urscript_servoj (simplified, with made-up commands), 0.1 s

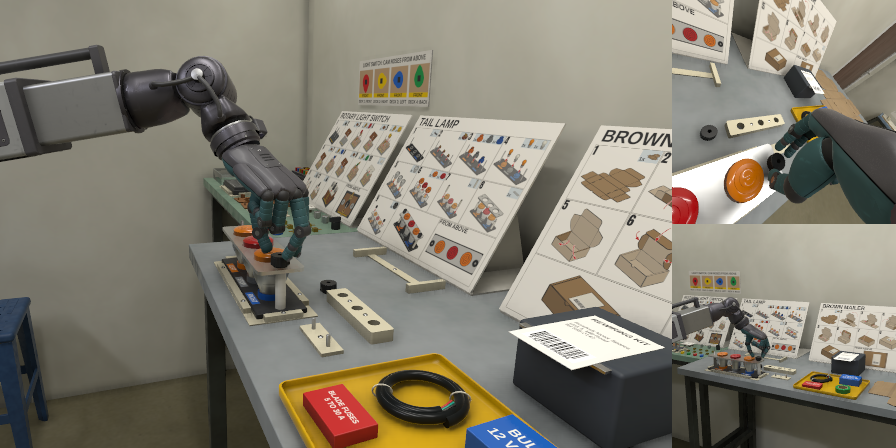R joints 3 101 97 -21 -70 35, 712 -80 97, -1 0 -100, 81 -59 -1, 26, tips 15 27 122, 24 68 123, 6 68 123, -8 28 67, -17 31 59. Torso joints 510. Base. Camera 727 -732 282, 9 97 -23, 100 -9 3
servoj([0.0473, 1.7597, 0.097, -0.3620, -1.2289, 0.6136])
rq_move(183)
set_thumb([0.015, 0.027, 0.122])
set_index([0.024, 0.068, 0.123])
set_middle([0.006, 0.068, 0.123])
set_ring([-0.008, 0.028, 0.067])
set_little([-0.017, 0.031, 0.059])
set_torso([0.510])
set_base([0.000, 0.000, 0.0000])

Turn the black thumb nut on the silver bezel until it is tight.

servoj([0.1382, 1.7599, 0.085, -0.0266, -1.1102, 0.0461])
rq_move(177)
set_thumb([0.015, 0.025, 0.122])
set_index([0.024, 0.069, 0.123])
set_middle([0.007, 0.069, 0.123])
set_ring([-0.009, 0.030, 0.076])
set_little([-0.017, 0.031, 0.064])
set_base([0.000, 0.000, 0.0001])
